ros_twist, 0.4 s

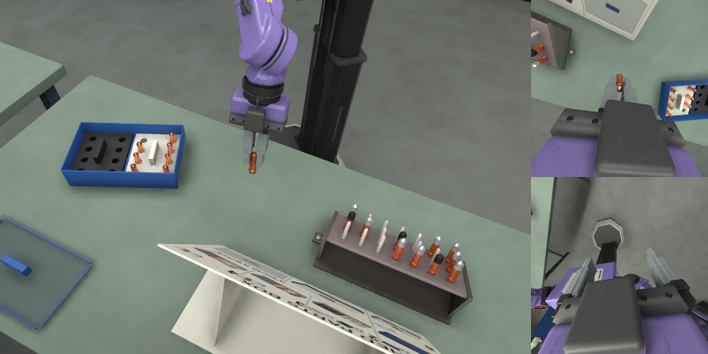R 353 -235 1441, 0 0 -100, 0 -100 0, 94. L 356 603 1037, 16 24 -96, 87 -49 2, 13. Base. Camera 487 1060 1587, -20 -58 -79, -96 28 4

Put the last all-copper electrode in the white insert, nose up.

right_twist: {linear: {x: 0.000, y: 0.000, z: 0.000}, angular: {x: 0.00, y: 0.00, z: 0.00}}
right_gripper: {position: 0.094}
left_twist: {linear: {x: 0.170, y: -0.171, z: -0.023}, angular: {x: -0.18, y: 0.09, z: 0.17}}
left_gripper: {position: 0.000}
cmd_vel: {linear: {x: 0.000, y: 0.000}, angular: {z: 0.000}}
